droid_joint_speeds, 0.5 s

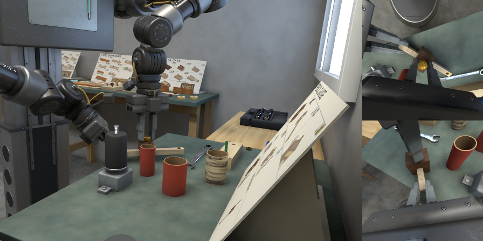R joints 62 20 -123 119 6 -55 74, 368 25 32, 39 59 -71, 84 -55 1, 15. L joints 94 5 -125 113 -56 -9 -1, 406 83 75, 0 0 -100, 24 97 0, 24. Torso joints 876. Camera 967 -461 306, -61 76 -23, 77 64 6

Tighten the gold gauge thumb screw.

[0.00, 0.00, 0.00, 0.00, 0.00, 0.00, 0.00, 1.00, 0.02, -0.02, -0.03, 0.00, 0.03, 0.01, -2.08, 1.00, 0.000]
